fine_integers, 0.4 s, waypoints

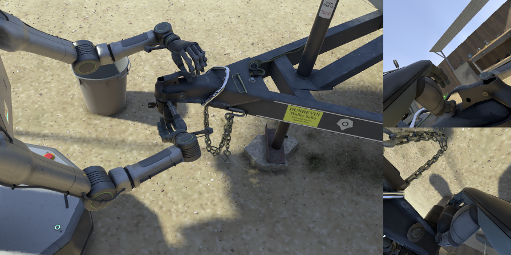R 654 117 409, -7 96 26, 6 26 -96, 71, tips 18 10 148, 25 100 149, 4 99 149, -15 95 145, -33 97 130. L 744 143 546, 17 -81 -57, -11 56 -82, 46, tips 18 -24 148, 25 -87 149, 5 -87 149, -15 -89 145, -33 -91 130. Camera 327 -973 1462, 25 66 -71, 94 -33 3
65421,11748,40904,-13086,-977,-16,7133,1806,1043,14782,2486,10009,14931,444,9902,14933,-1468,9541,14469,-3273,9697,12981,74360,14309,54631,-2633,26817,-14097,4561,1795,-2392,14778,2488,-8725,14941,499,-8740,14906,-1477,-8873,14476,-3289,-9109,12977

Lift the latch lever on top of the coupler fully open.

65417,11745,40900,-13072,-975,-13,5049,2059,5078,13989,2409,7578,14543,475,8492,14632,-1468,9195,14470,-3273,9490,12981,74359,14314,54626,-2632,26816,-14096,4571,1817,-2425,14785,2484,-8728,14943,494,-8786,14911,-1480,-8857,14473,-3282,-9094,12977
